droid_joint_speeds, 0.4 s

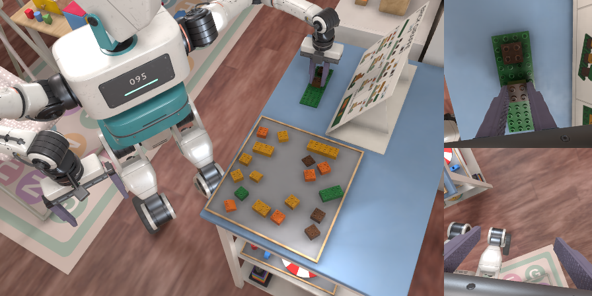R joints -25 135 41 117 129 -79 48, 369 -241 990, 0 0 -100, 0 -100 0, 128. L joints 113 122 -109 111 -101 95 -65, 210 581 793, 0 0 -100, 83 56 0, 30. Torso joints 270. Camera 932 -99 1829, -53 20 -82, 50 86 -11

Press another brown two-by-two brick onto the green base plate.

[-0.01, 0.02, 0.01, -0.01, 0.01, 0.00, 0.00, 0.00, -0.02, 0.00, -0.08, -0.03, -0.02, -0.10, -0.02, 1.00, 0.000]
